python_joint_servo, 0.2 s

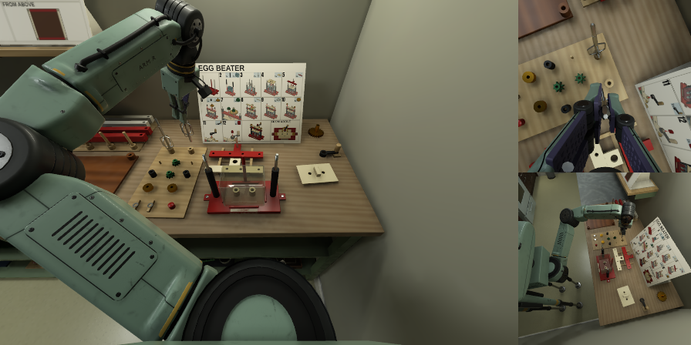R joints -69 115 76 90 -93 -103 -89, 735 244 191, 15 35 -92, 92 -39 1, 7. Torso joints 596. Base. Head 0 48. Camera 235 0 474, 67 0 -74, 0 -100 0
arm.servo_j([-1.202, 2.005, 1.325, 1.572, -1.616, -1.801, -1.558])
arm.gripper.move(0.007)
torso.move(0.596)
base.move(0.000, 0.000, 0.000)
head.move(-0.001, 0.839)

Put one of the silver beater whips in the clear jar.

arm.servo_j([-1.263, 2.003, 1.239, 1.678, -1.653, -1.805, -1.470])
arm.gripper.move(0.000)
head.move(0.000, 0.839)
